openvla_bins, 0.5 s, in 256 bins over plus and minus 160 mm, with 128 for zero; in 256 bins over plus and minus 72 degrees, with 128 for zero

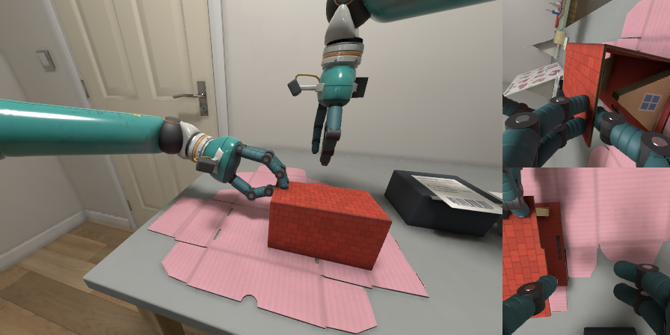R 145 -32 339, -2 93 38, 26 -36 90, 52, tips 0 -36 145, 12 33 146, -12 33 146. L 52 30 305, 91 40 -14, -34 89 31, 0, tips 0 10 145, 12 -4 146, -12 -6 145. Base. Head 6 25. Camera 1048, 0 -91 -42

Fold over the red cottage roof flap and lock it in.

109 153 62 128 128 128 117 128 128 128 128 128 128 128 128 128 128 128 128 128 128 128 0 128 127 126 128 128 128 128 128 128 128 128 128 128 128
